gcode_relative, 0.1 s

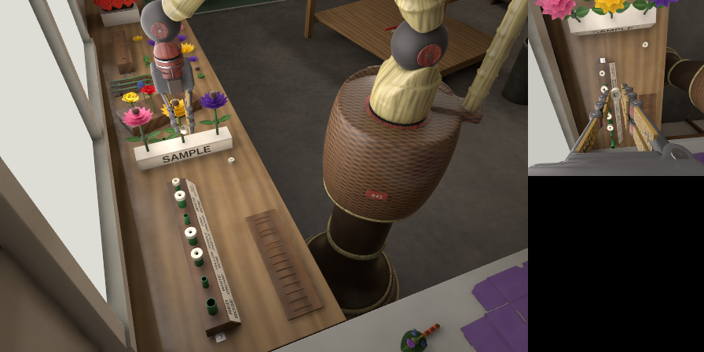R 271 -542 1153, -1 0 -100, -57 82 1, 21. Base. Camera 936 -107 1772, -65 -21 -73, -30 95 0

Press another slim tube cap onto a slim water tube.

G91 G1 X21.7 Y5.9 Z-14.5 A0.1 B0.1 C0.8 S11.3
